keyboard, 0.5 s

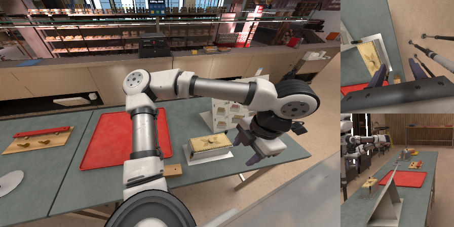R 249 364 191, 1 100 0, 19 0 -98, 62. Base. Camera 1439, 0 69 73, 100 0 0

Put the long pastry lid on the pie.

esc
